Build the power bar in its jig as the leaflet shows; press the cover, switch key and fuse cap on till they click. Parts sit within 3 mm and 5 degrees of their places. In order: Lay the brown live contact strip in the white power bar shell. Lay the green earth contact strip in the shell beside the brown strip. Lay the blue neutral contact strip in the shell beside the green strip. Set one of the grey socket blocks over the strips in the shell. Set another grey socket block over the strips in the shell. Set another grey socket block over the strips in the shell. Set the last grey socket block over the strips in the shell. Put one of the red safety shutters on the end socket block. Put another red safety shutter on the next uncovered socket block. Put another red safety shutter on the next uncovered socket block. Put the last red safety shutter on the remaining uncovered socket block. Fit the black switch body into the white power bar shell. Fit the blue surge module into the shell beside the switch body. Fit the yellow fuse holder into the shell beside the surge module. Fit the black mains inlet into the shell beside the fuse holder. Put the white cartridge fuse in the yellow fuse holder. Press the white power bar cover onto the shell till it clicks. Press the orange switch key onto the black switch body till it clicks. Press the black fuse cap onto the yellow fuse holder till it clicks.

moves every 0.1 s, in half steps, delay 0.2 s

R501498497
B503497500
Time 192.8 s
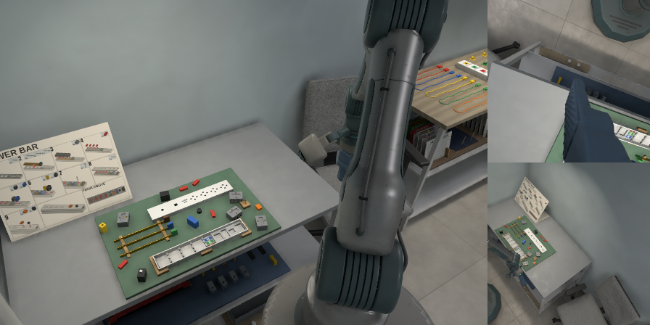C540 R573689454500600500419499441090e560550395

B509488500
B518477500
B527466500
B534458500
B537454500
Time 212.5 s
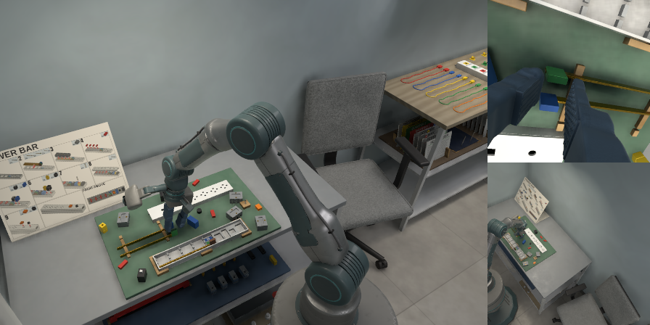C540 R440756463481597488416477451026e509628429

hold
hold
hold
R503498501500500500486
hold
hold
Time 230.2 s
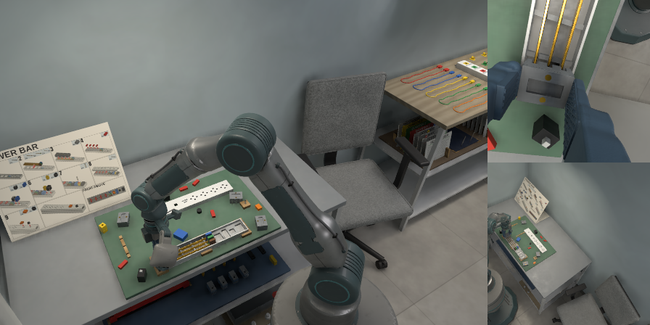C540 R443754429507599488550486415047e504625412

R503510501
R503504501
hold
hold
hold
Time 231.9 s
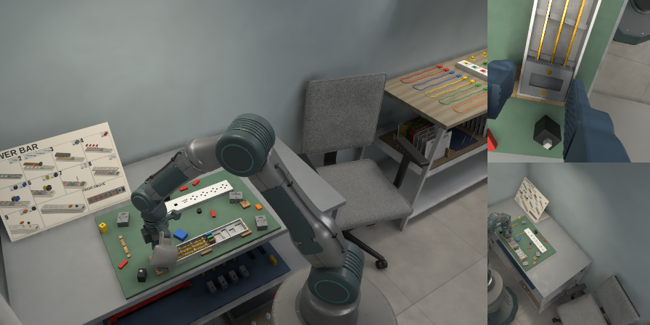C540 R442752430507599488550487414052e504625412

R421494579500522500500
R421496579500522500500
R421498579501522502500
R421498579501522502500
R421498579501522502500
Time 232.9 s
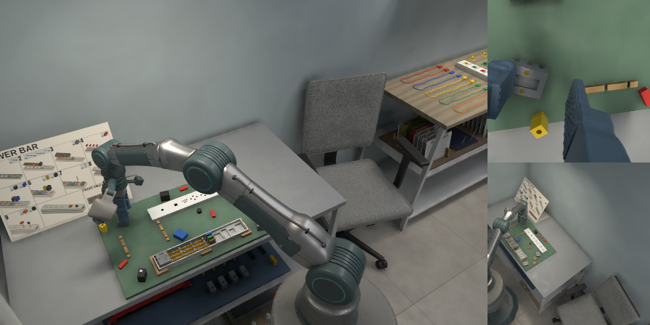C540 R401750468503599486515486402052e482659432

R495516503
hold
hold
R504496499
hold
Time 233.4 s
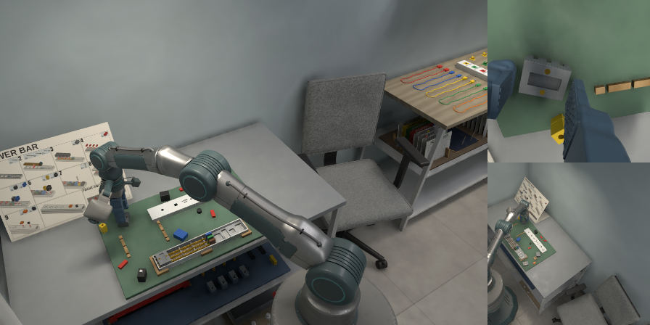C540 R398755471502599486512486402052e478669435

hold
hold
R502506499
R502516499
R502518499
R504510499
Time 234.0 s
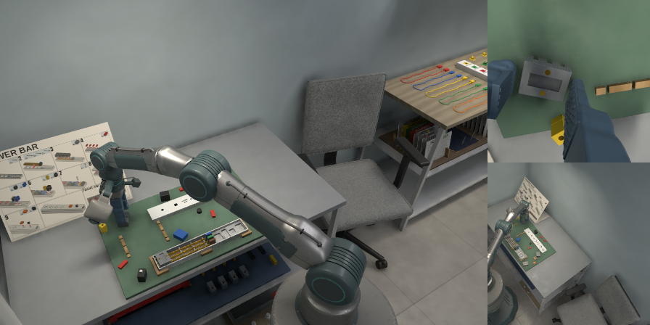C540 R398756471502599486512486402052e478669435

R504504499
hold
hold
hold
R502496499500500500487
hold
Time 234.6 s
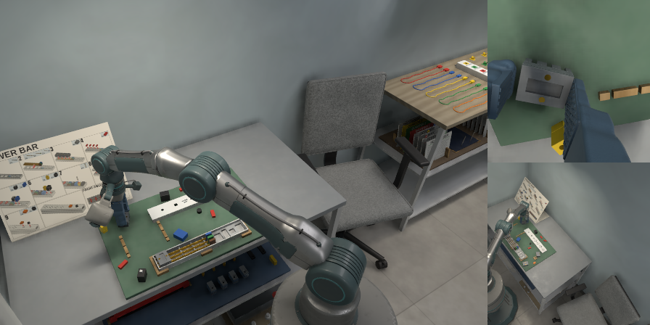C540 R398759471502599486512486402052e478670436

hold
hold
hold
hold
R506482498
R509454496
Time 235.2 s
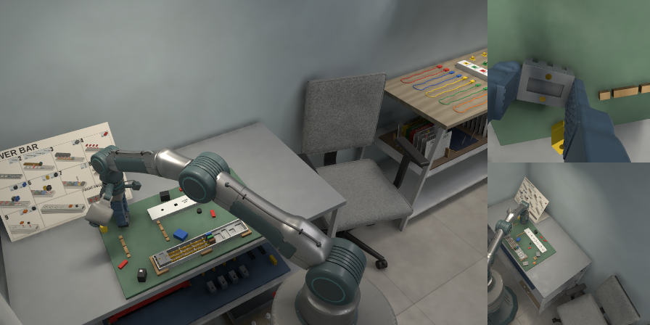C540 R398759471502599486512486402047e478670436

R526430485500496500500
R548424467500490500500
R569436453500486500500
R584456442500482500500
R594478436499480498500
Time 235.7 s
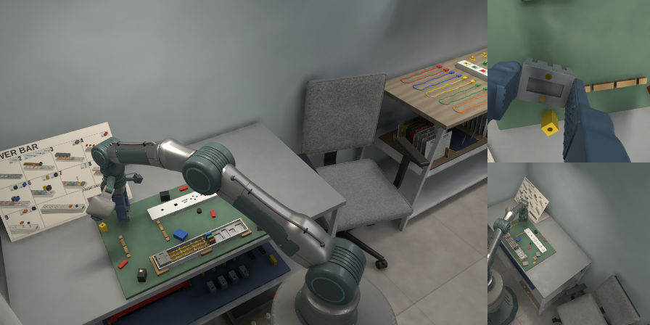C540 R403747468502599487515487402047e483658433

R597490433498478497500
R599496435498478497500
R597498436499478498500
R597498433497480499500
R596496432496480498500
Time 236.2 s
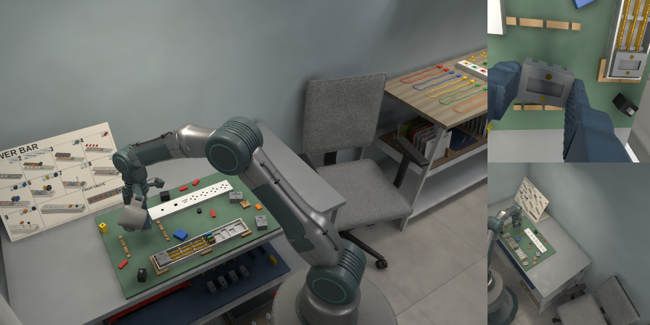C540 R427742452504599487533487407047e499632422

R587506440498482497500
R569526455499484498500
R543542471499490498500
R518548488
R505538497
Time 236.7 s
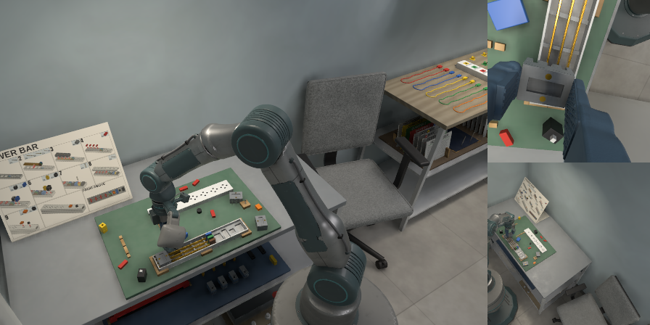C540 R450744436507599487549486414047e512620413

R503518501
hold
hold
hold
hold
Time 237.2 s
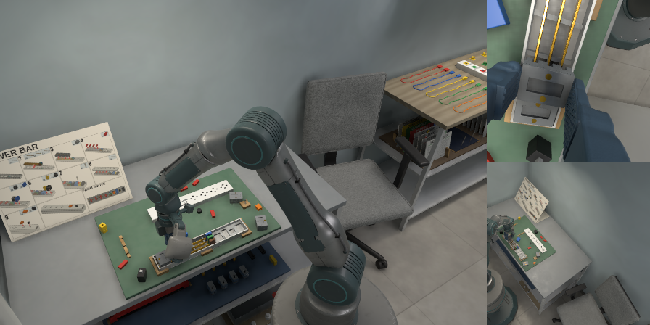C540 R452752434508599487550485415047e509622414

R502498499501498502500
R499502498503498501500
R499510498
R502520499
R503522501
R503518501
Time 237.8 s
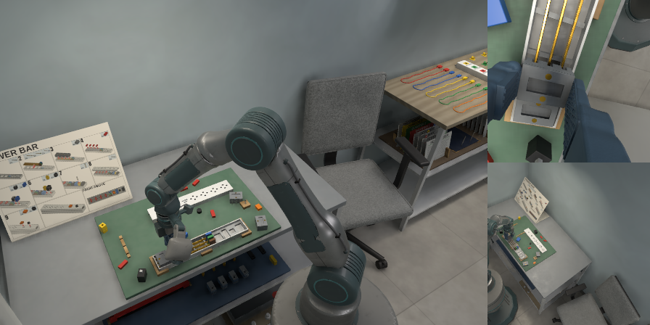C540 R451753434508599488551486415047e509623414

R503510501
hold
hold
hold
hold
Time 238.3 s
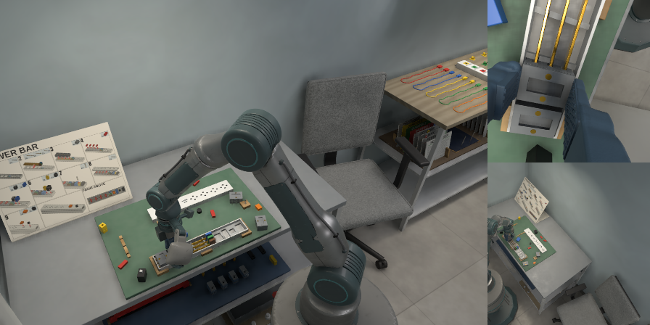C540 R452757434507599489551487415047e507624415

R503500498500500500510
R503500498500500500505
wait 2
R504482502
R509454503498502501500
R533444513498506501500
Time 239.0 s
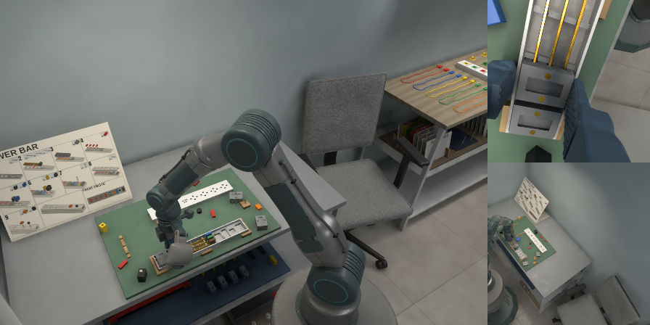C540 R452758434507599489551487415052e506624415

R568458531500510500500
R594478545500514500500
R604490550500516500500
R608496552502518499500
R608498552501518497500
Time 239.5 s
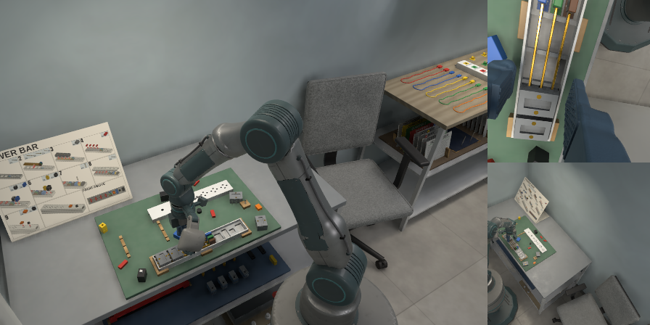C540 R464748440506599488545486412052e519617415

R611498552501518497500
R609498554502516499500
R610498551502516499500
R608498552502516499500
R605502551501516497500
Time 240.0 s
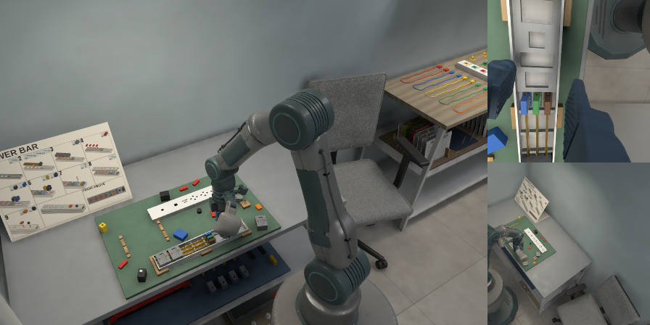C540 R492748455503599487530486406052e534613418

R598506547501516497500
R575518536501512497500
R546534522502506499500
R521534510503502498500
R507518503
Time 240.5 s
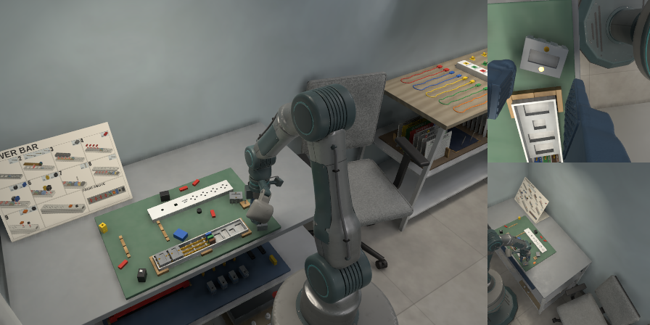C540 R517750467501599486516486402052e544612423

hold
R501498497
hold
hold
hold
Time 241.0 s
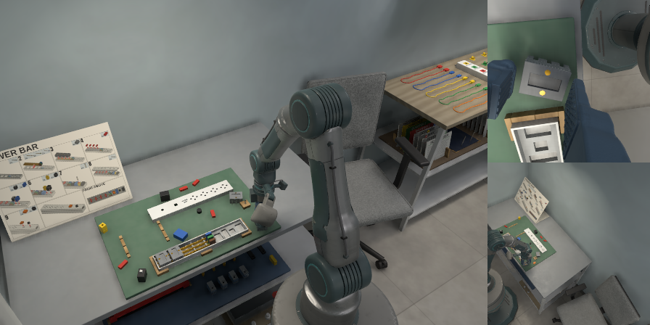C540 R520755469502599487515487402052e543613427

hold
R499498498
hold
hold
R501498497
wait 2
R499508498
R499516498500502500500
R501518497
R502512499
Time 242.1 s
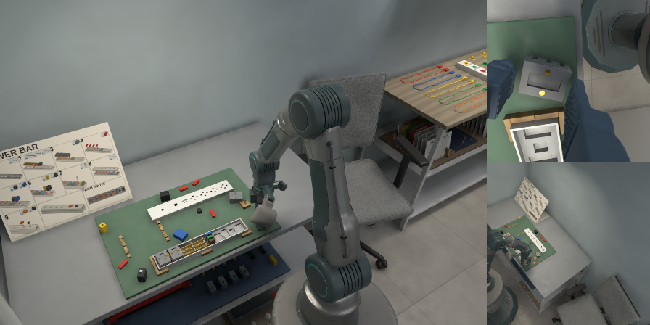C540 R519756468502599487515487402052e543614427

hold
hold
R501498497
hold
R501498497500500500487
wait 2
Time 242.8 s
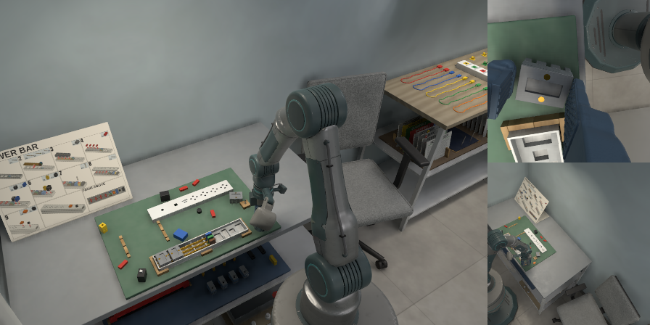C540 R519758468502599487514487402052e541615430

hold
R499494498
R495468496500498500500
R483440490500496500500
R454430476500492500500
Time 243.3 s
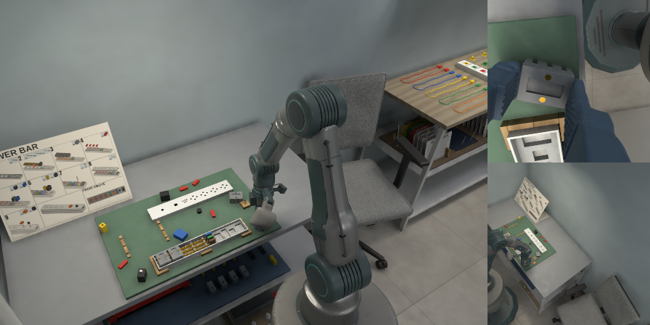C540 R519758468502599487514487402047e541615430

R424440463500486500500
R401464451498482501500
R391486446498480501500
R387496444498478501500
R387498444497478502500
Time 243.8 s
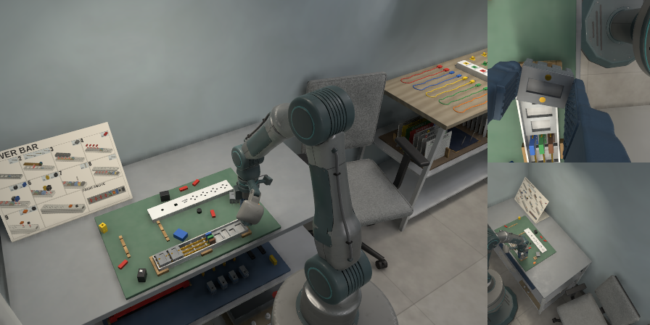C540 R505744461504599487524487404047e541611418

R388500443497480502500
R389502445497480502500
R396508447498480501500
R408516454498482501500
R437532468499488503500
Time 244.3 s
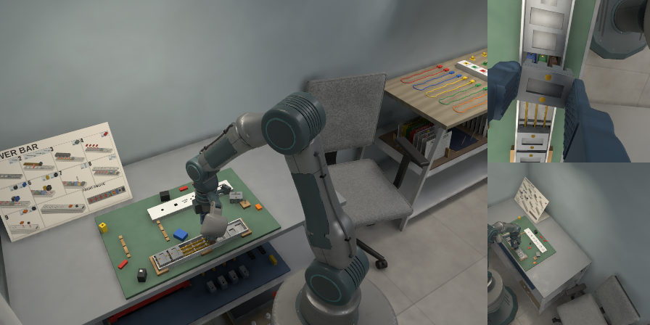C540 R475744447507599487542485410047e526614415

R470542484
R492530496
R499510498498500501500
hold
hold
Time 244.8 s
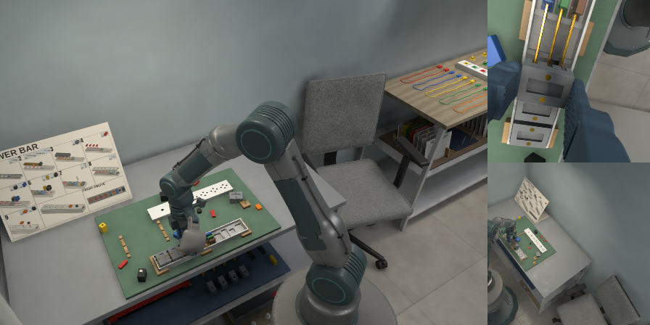C540 R461752440507599488550485415047e514620416

hold
hold
hold
R506496501
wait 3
R502508499501500502500
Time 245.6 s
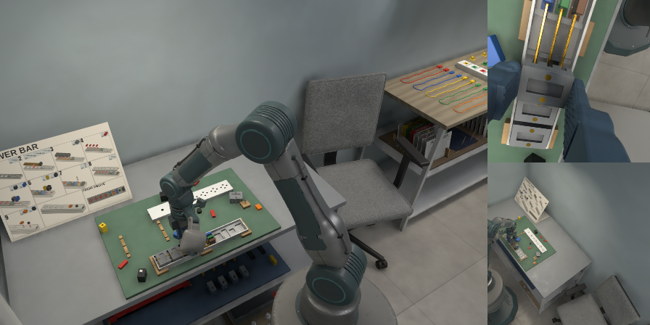C540 R461752440507599487550485415047e514620416

R502516499503500501500
R502518499503500501500
R502516499
R503514501
R503510501
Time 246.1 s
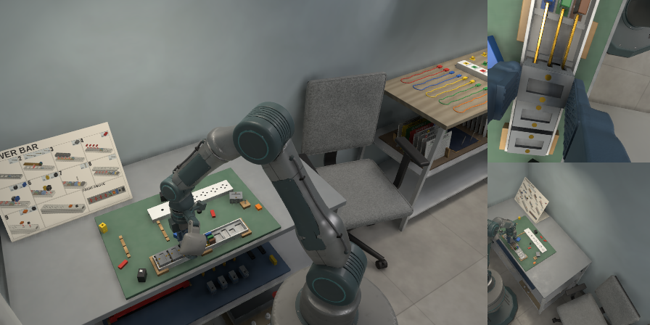C540 R461755440507599488550486414047e513621416

R502504499
R502500499
hold
hold
hold
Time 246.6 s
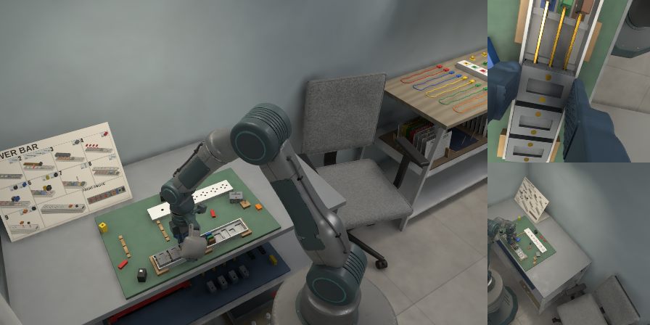C540 R461757440507599489550487414047e512622417

R502500499498500501510
R502500499498500501505
hold
R503500501
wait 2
R504480502500498500500
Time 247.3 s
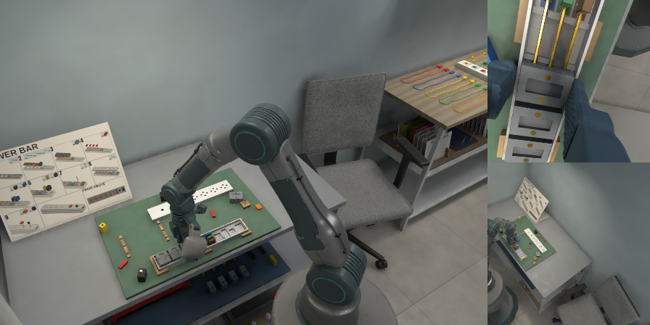C540 R461758440506599488550487414052e511622417

R507450507500496500500
R522442529500486500500
R543460563500470500500
R559484590502458499500
R566494600502454499500
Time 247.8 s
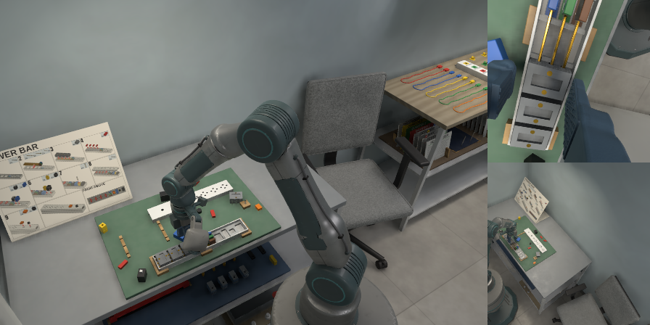C540 R462750442507599489554487417052e516619416

R566498600502452499500
R569498601502452499500
R569498601502452499500
R567498602502452499500
R566498600502452499500
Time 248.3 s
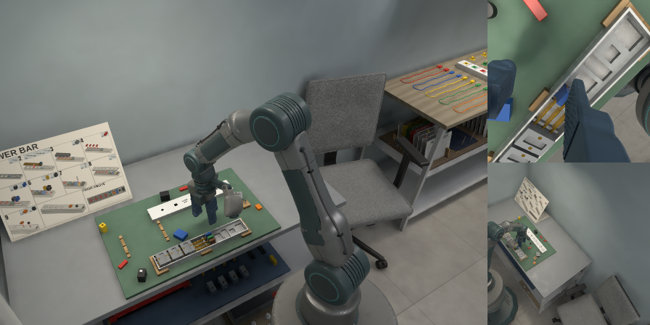C540 R478748468510599492583487446052e523619426

R566498600503452498500
R565500599503452498500
R562506594502456499500
R549518575502464499500
R532534546503478501500
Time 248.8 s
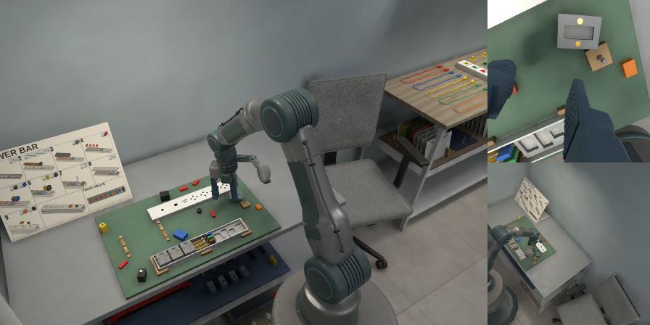C540 R495748495512599497598487487052e529622437

R515534521503490501500
R505518507
hold
R501498497502500499500
hold
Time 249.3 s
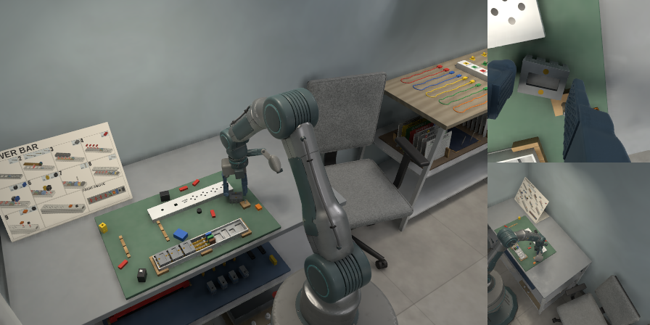C540 R502755506512599499599488505052e530627445

hold
hold
hold
R499498496
hold
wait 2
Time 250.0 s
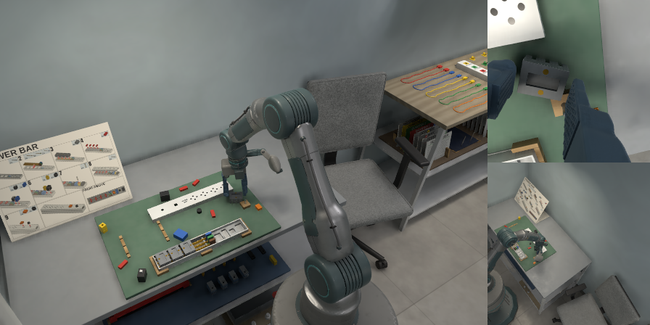C540 R502755506513599500599487505052e530627445

R499500498
R497504499
R497514499
R499520498
R501516497
hold
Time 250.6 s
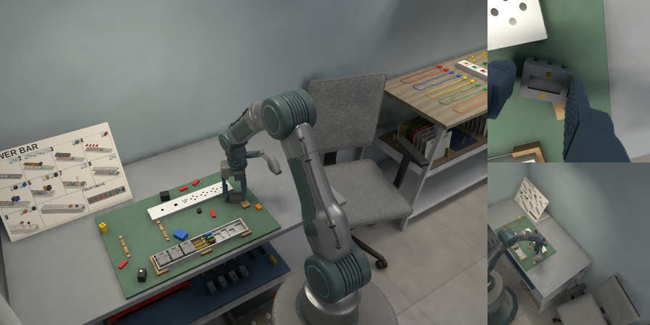C540 R502757506513599500599487505052e529628446

hold
hold
R501498497500500500487
hold
hold
hold
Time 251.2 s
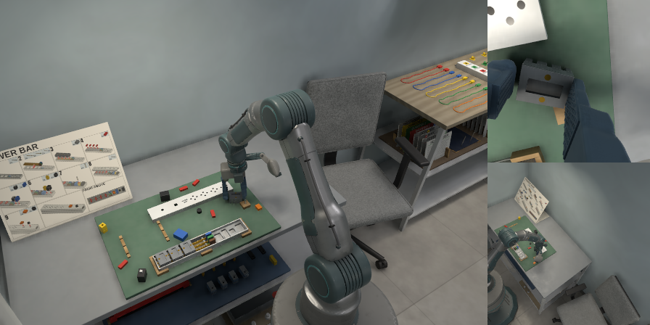C540 R502759506513599500599487505048e528629447

R502492499
R501466497
R497438492500504500500
R483428465500516500500
R468438435500532500500
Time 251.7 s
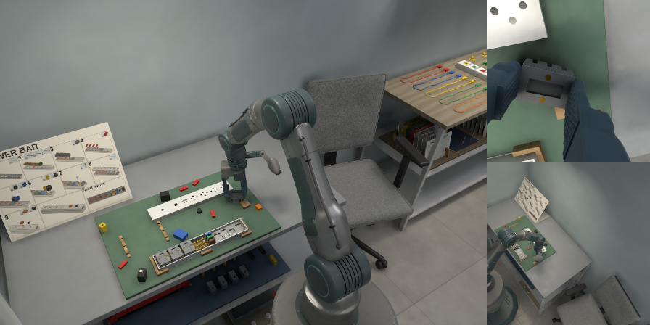C540 R502754506513599500599487505047e529627445

R455464412500544500500
R448486402499548498500
R446498399497550499500
R446500399498550501500
R447500398498552501500
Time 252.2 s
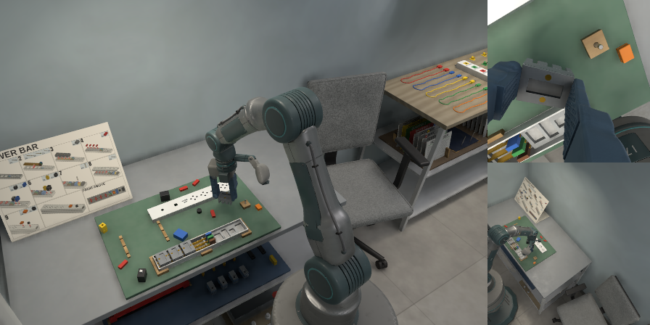C540 R492744486513599496595486471047e529620432

R447498398498552501500
R447498398497550502500
R448500400497550502500
R450506406497548502500
R455516417497542502500
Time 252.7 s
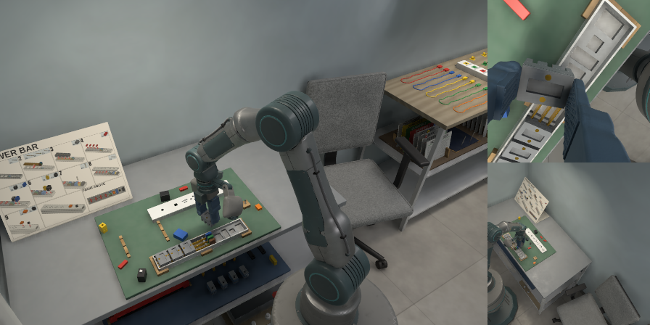C540 R478744460510599491571486431047e525616421

R470532445498528501500
R487542475498514501500
R497530492
R502510499
hold
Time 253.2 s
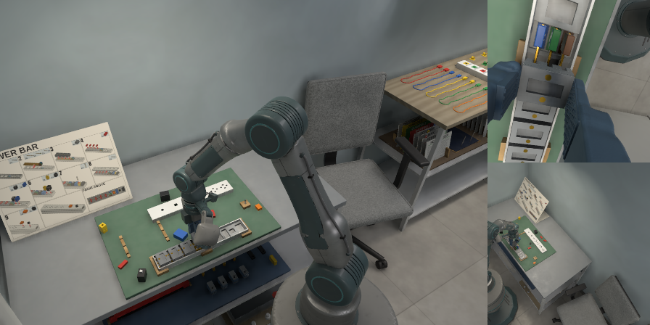C540 R470752445508599488550485415047e520618417

R503498501500500500500
hold
hold
hold
hold
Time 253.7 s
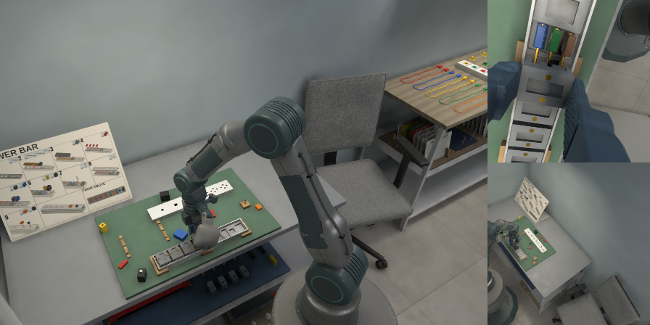C540 R470752445507599487550485415047e519618418

hold
hold
R503496501
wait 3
R503508501
R504516499
R502518499
R502516499501500502500
R502514499
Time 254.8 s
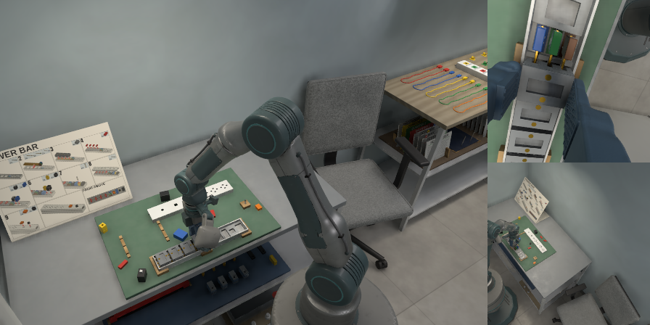C540 R470755445507599487550485415047e518619419

R502510499
R502504499
hold
hold
hold
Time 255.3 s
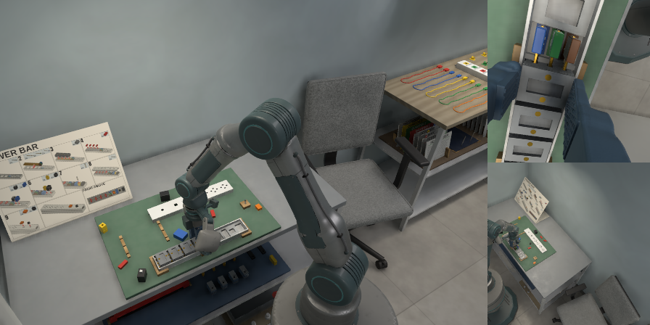C540 R470757445507599488550487414047e516620419

hold
R503500498499500498510
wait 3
R503500501500500500503
hold
R504484502
R505456507497500499500
R510446532497504499500
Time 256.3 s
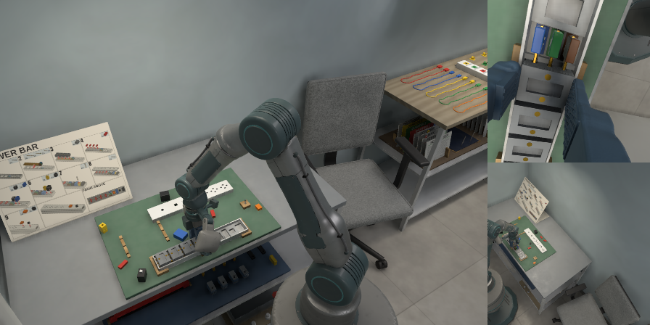C540 R470757445507599489550487414050e516620419

R516464574496512498500
R522486606495516496500
R525496618495518496500
R526506613496518498500
R522520603497516499500
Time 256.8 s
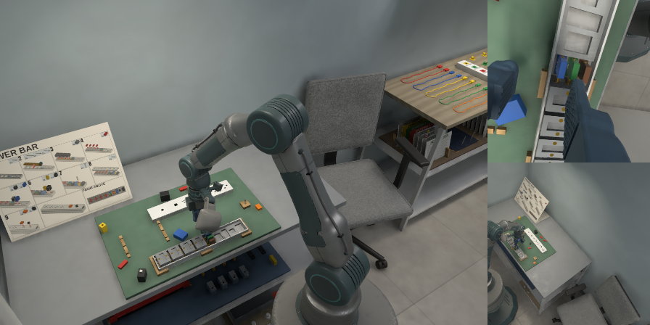C540 R472749459507599485544483412050e520620424

R516534576499512498500
R509544542
R505538514503502501500
R502520503
hold
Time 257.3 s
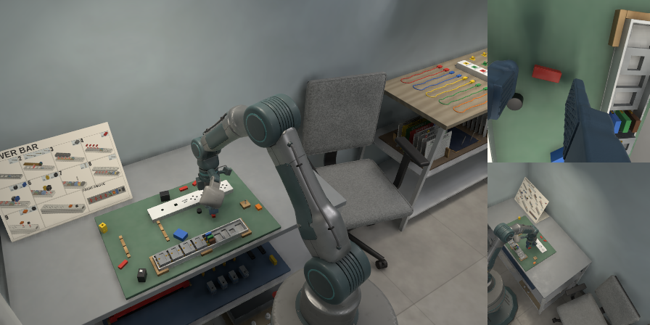C540 R477756482507598480532479408050e518629440

hold
hold
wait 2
R501496497500500500484
hold
R502498499
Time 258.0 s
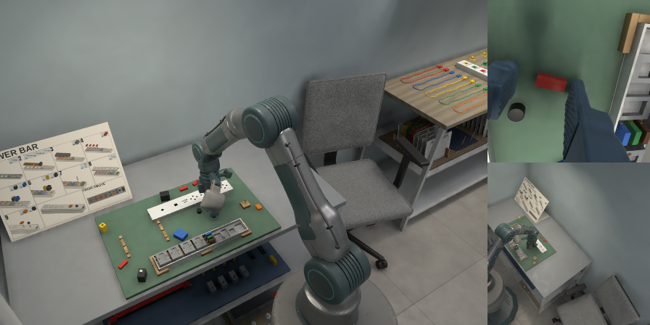C540 R477759483506598481532481407050e518630441

hold
hold
R500500500500502500500
R500502500500504500500
R502512499
R502520499
